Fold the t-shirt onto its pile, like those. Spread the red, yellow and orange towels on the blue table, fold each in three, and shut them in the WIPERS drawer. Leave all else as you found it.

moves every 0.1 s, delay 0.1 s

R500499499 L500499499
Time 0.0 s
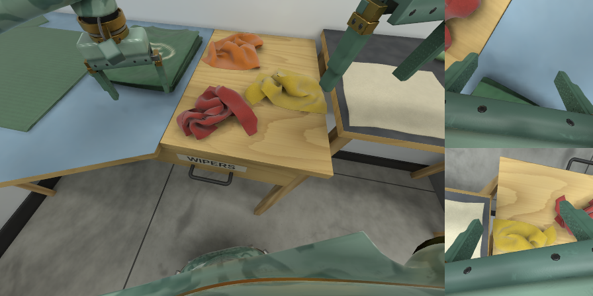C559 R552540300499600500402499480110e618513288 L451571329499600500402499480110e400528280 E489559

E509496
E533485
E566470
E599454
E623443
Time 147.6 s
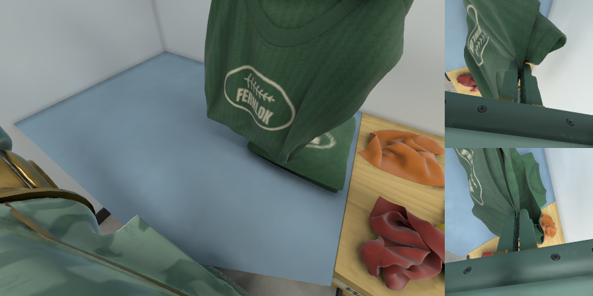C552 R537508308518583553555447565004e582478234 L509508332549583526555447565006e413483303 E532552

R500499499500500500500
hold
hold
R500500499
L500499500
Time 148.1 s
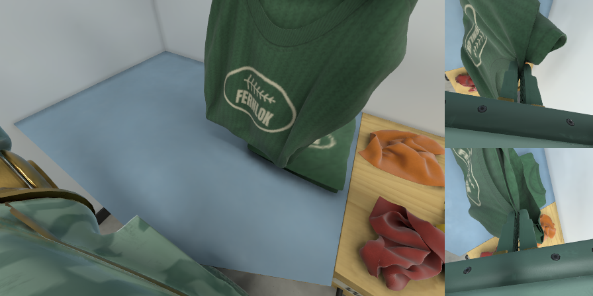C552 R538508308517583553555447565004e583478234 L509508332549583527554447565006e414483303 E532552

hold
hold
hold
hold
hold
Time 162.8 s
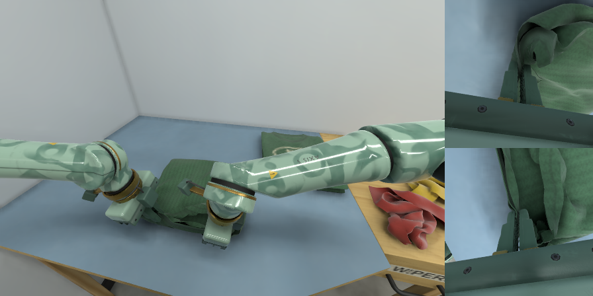C536 R495604303482597519520485597004e574529288 L459604310524597510520485597006e380530282 E512535

R498509486496500500500 L497509486497500501500
R499505491 L498505491498500501500
R499502495 L499502496
hold
hold
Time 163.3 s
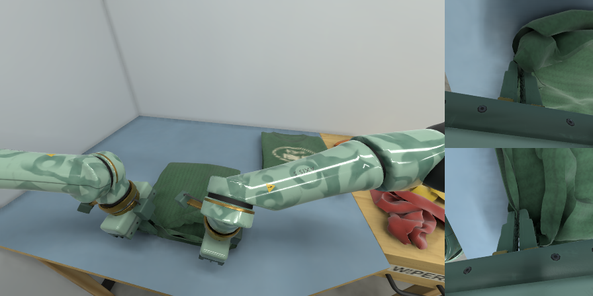C535 R493607297482597515520489597004e573532289 L458607305523597507520489597006e379532282 E512535

R501500500
hold
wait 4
E503509
E510530
E518555
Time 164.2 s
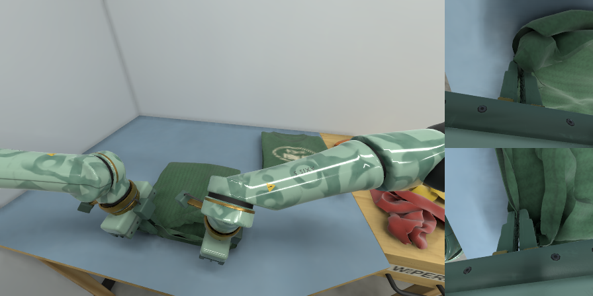C536 R494607298482597515520489597004e573532289 L458607305523597507520489597006e379531282 E512536

E522567
E519558
hold
hold
hold
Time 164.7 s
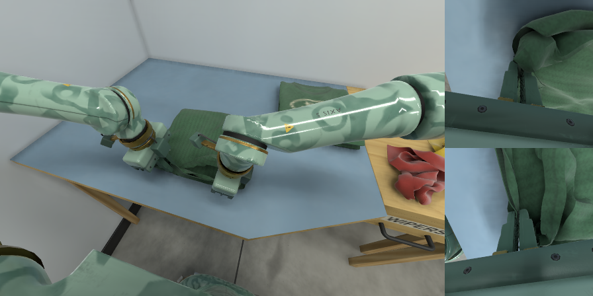C552 R500601301484597517530489595004e578526284 L465601312523597505529489595006e384526296 E517552

hold
hold
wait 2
R500500499499499501522 L500500499499500500520
hold
R500500500500500500500 L500500500
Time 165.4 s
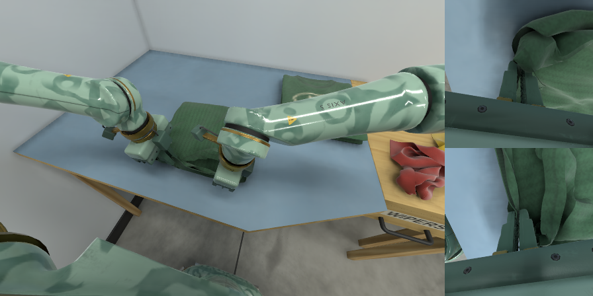C553 R501601301483597516530489595007e579526284 L466601312523597504530489595020e385525297 E517553

hold
hold
hold
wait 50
R501492498 L499492500499500500500
R502484497 L497484500498500501500
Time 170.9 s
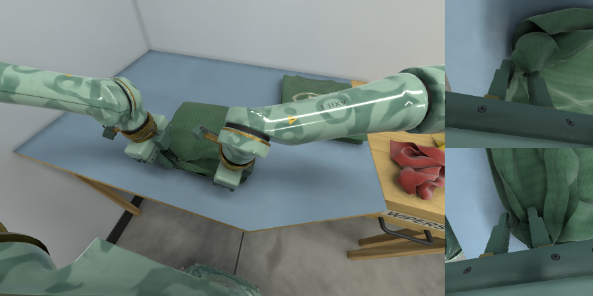C553 R501600301483597516530489595026e579526284 L466600312523597503530490595026e385525297 E517553

R504476497 L495475502497500501500
R506470497 L494470503496499501500
R509467497498503499500 L491466505496497502500
R512467497497507498500 L489466506497496503500e496492492
R514468500496511498500 L487466508497494503500
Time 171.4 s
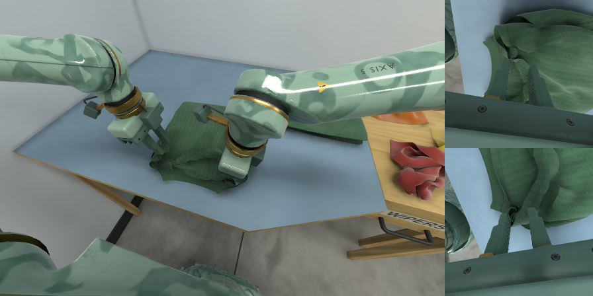C553 R504586299485598515533490594026e583518281 L462586314521598498527496596026e383521293 E517553

R517470504495514497500 L484468511498491504500
R520472508494515496500 L482469514498490504500
R523473511494515496500 L481471516498490504500
R526474514494515497500 L479473519498490504500
R528477516494515497500 L478474521499490505500
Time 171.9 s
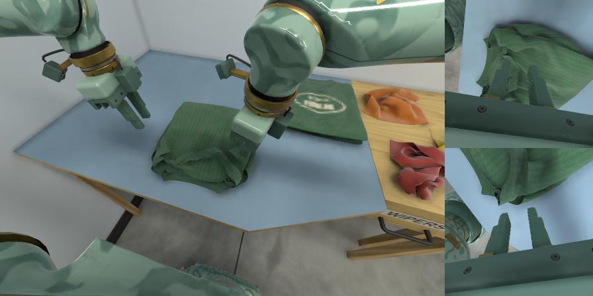C553 R515570303493599508555497583026e587508276 L453569321515599498511501599026e381516288 E517553

R528481518495514496500 L478478521499491505500
R527484518496512496500 L479482519499492504500
R522489515497509497500 L483487516499494503500
R516493511497507498500 L488491512499495502500
R509497505 L493495506e501501502
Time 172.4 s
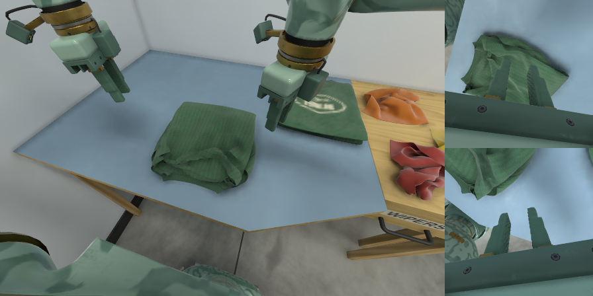C553 R528562312499600501572500569026e589503272 L443559332509600497497503600026e382512287 E517553

R503499501500501500500 L497498502
hold
hold
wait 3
R499500499
hold
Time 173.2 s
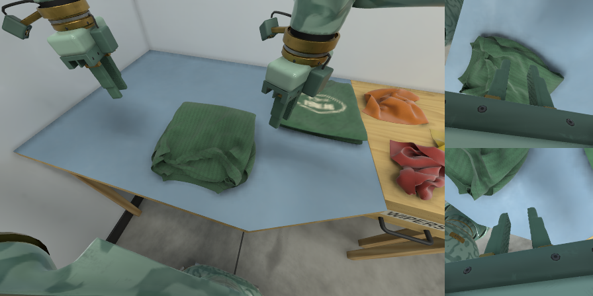C553 R530561313499600500573501568026e590503272 L441559333508600497495503600026e382512287 E517553

hold
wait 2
L498499499500499500500
L495499500500498500500
L492499500501496500500
L489498500501494501500e496499493
